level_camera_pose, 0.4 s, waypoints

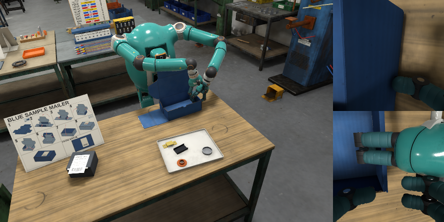R 153 796 1238, 23 97 12, 89 -26 39, 29, tips 0 -23 129, 12 23 131, -12 22 130. L 135 896 1287, -44 89 -12, 82 45 36, 11, tips 0 13 128, 12 -16 131, -12 -15 131. Base. Camera 1739, -4 59 80, 100 7 0
R538699560523597512589474539029t500500500i500500500m500500500 L534724572456589488582545536011t500500500i500500500m500500500 B500500500

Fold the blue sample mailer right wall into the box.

R541699560526596511588472539028m500500501 L534724572456589488582545536000t500498499i500503498m500503499
